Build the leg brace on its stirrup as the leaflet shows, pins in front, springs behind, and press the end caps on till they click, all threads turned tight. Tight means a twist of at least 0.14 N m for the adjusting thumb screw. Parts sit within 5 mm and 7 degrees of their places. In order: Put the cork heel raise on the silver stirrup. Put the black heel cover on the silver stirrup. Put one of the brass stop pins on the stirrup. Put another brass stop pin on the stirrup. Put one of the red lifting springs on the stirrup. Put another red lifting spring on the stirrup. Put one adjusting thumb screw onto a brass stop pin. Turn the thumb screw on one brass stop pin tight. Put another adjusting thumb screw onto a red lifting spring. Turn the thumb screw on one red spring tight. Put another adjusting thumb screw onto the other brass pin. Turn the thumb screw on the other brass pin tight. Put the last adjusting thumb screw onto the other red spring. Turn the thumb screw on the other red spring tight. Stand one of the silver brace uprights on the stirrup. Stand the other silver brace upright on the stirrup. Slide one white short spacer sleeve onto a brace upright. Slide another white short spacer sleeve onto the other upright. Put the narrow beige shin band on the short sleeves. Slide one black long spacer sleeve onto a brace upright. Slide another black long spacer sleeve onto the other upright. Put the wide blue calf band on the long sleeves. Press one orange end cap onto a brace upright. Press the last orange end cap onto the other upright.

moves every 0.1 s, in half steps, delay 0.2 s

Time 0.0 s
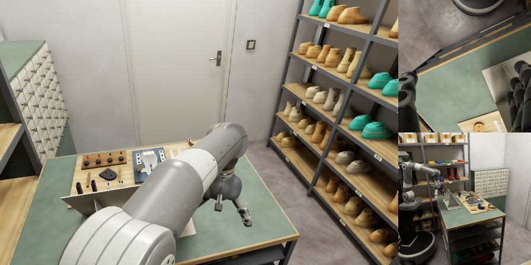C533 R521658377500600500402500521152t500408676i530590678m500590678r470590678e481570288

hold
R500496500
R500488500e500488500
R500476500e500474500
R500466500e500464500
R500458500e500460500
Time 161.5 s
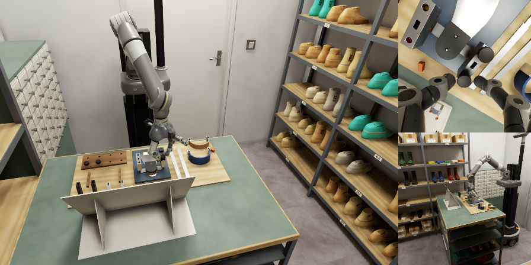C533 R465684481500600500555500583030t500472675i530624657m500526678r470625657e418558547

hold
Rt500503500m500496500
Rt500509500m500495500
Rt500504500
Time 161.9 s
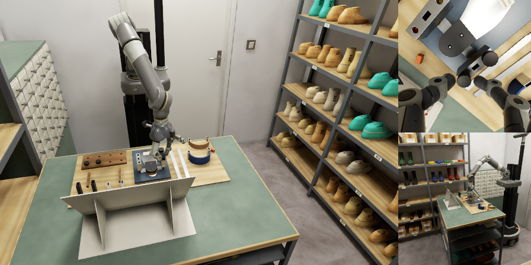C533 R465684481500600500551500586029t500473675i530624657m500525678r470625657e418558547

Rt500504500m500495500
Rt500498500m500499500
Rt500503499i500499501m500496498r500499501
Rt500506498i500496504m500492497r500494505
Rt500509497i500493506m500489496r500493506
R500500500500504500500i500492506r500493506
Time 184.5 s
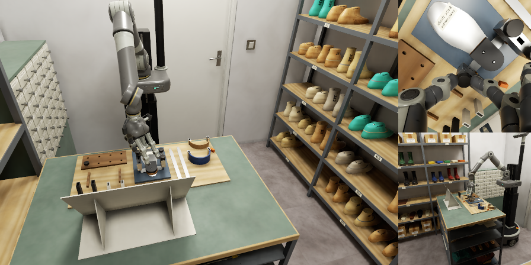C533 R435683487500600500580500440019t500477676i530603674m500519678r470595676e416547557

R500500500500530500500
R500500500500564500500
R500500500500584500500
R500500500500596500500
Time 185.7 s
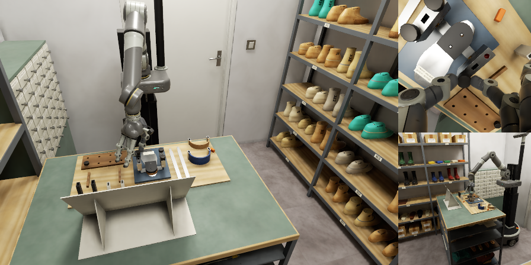C533 R435683487500600500431500428019t500477676i530603674m500519678r470595676e434547560

R500502500500602500500
R500502500500600500500
R500500500500600500500
R500500500500600500500
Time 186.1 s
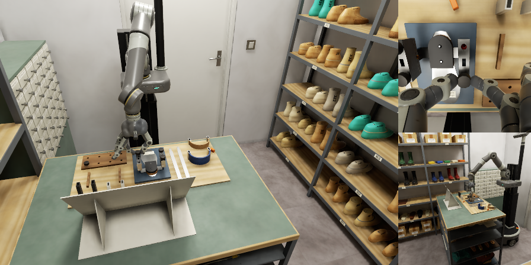C533 R435683487500600500400500498019t500477676i530603674m500519678r470595676e441549561

R500502500500602500500
R500500500500602500500
R500500500500600500500
R500502500500600500500
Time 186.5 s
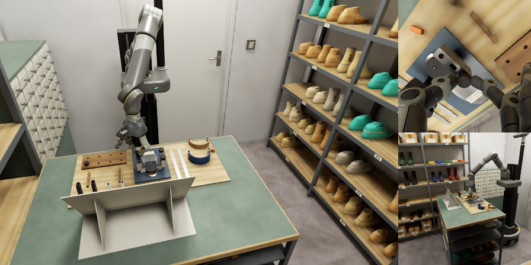C533 R435683487500600500428500570019t500477676i530603674m500519678r470595676e451553563

R500502500499602501500
R500500500499600501500
R500500500500588500500
R500502500500570500500
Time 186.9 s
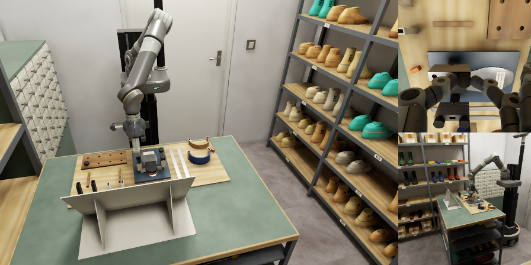C533 R435683487500600500498500600019t500477676i530603674m500519678r470595676e461558565

R500500500500540500500
hold
hold
hold
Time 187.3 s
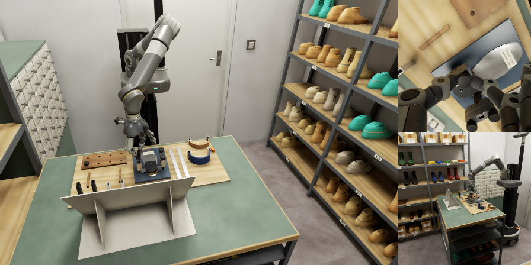C533 R435683487500600500541500591019t500477676i530603674m500519678r470595676e465561565

Rt500504499i500503498m500494498
Rt500501500i500501500m500499500
Rt500498500m500501500
Rt500497500m500503500
Rt500496500m500504500
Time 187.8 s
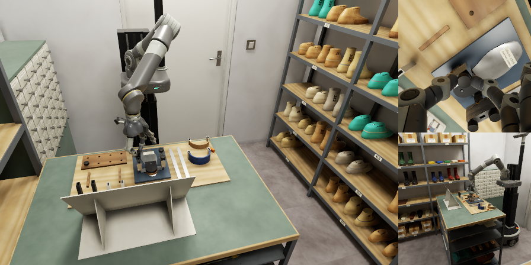C533 R435683487500600500540500592021t500476676i530602674m500520678r470595676e465561565

Rt500496500m500505500r500502499
Rt500498500i500507496r500510495
Ri500514491r500517491
Ri500512492r500517490
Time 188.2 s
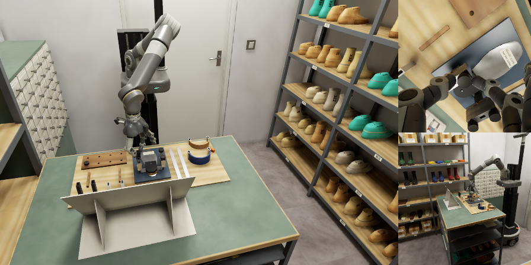C533 R435683487500600500540500592029t500472676i530603673m500525678r470596676e465561565

Ri500509493r500516489
R500500500500484500500i500506495r500514489
R500500500500456500500i500507494r500511492
R497500500500428500500i500508493e462474494
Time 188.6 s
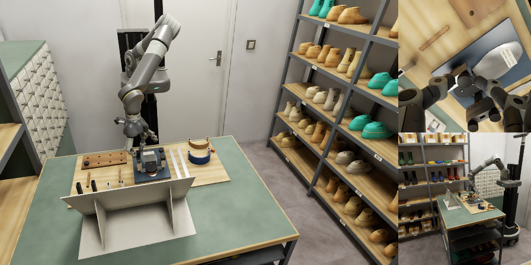C533 R435683487500600500539500592031t500472676i530616665m500526678r470615664e465561565

R497500500500410500500r500503497
R499500499500402500500r500501499
R500500500500398500500
R500500500500398500500
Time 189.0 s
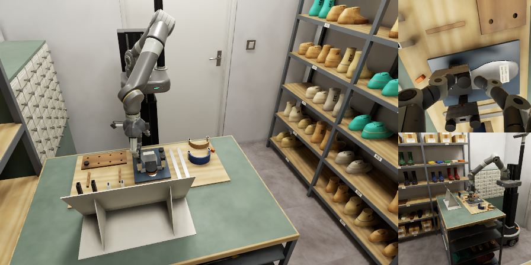C533 R435683487500600500481500598031t500472676i530624658m500526678r470624658e456555563

R500498500500400500500
R499498499500400500500
R500500500500400500500
R500500500500398500500
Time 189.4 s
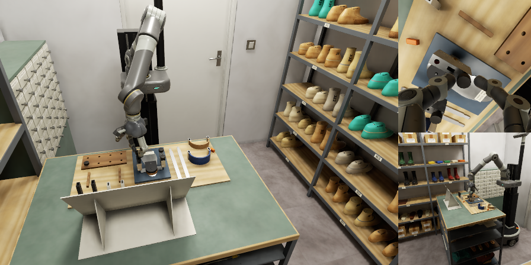C533 R435683487500600500417500556031t500472676i530625657m500526678r470625657e447551562

R500500500500400500500
R501498499500400500500
R500498500501400499500
R500500500501400499500
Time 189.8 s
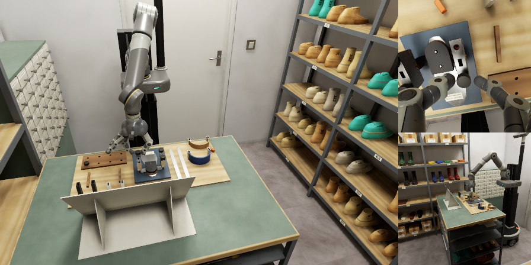C533 R435683487500600500402499481031t500472676i530625657m500526678r470625657e438548561

R499500499500398500500
R501500499500400500500
R501500501500400500500
R500500500500400500500
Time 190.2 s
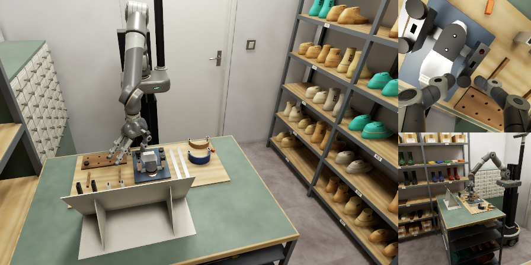C533 R435683487500600500445500417031t500472676i530625657m500526678r470625657e430547559

R500500500501400499500
R500500500500400500500
R500500500500400500500
R501500501500406500500
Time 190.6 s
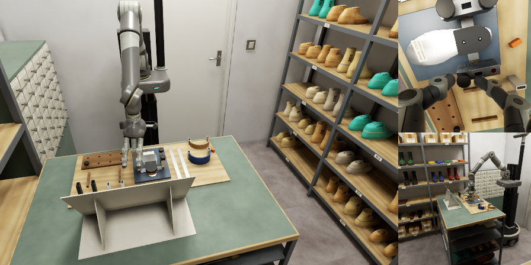C533 R435683487500600500520500402031t500472676i530625657m500526678r470625657e422547558

R500500500500418500500
R500500500500444500500
R500500500500476500500
hold
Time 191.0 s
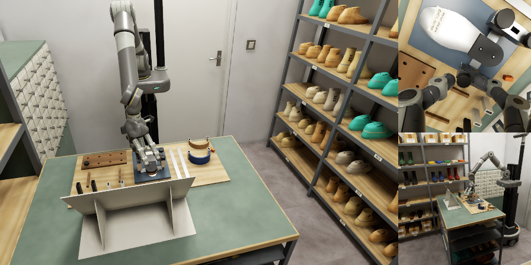C533 R435683487500600499577500436031t500472676i530625657m500526678r470625657e416547557

hold
Rt500506500m500495500
hold
Rm500495500
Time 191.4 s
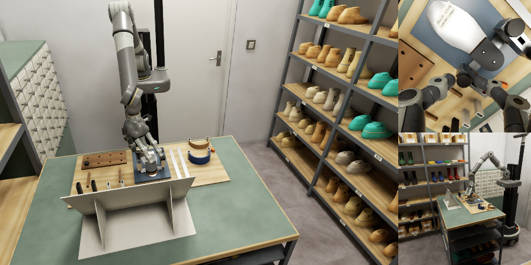C533 R435683487500600500580500440029t500473676i530625657m500525678r470625657e416547557

Rt500501500m500495500
Rt500502499m500499499
Rt500505498i500498502m500495498r500498502
Rt500508497i500493506m500491496r500493506
Rt500509497m500489496
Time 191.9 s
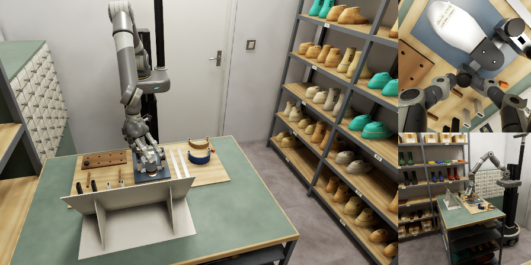C533 R435683487500600500580500440021t500476676i530624657m500521678r470625657e416547557

R500498500500516500500i500492506r500492506
R500498500500546500500i500492506r500492506
R500498500500572500500i500492506r500492506
R500498500500590500500i500492505r500492505
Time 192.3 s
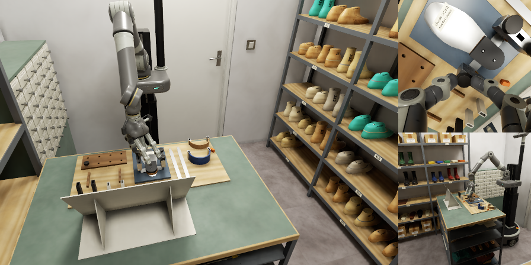C533 R435683487500600500569500428019t500477676i530616664m500520677r470616664e417547557

R500498500500598500500i500492505r500492505
R500498500500602500500i500492505r500492505
R500500500500602500500i500492505r500492505
R500500500500600500500i500492505r500492505
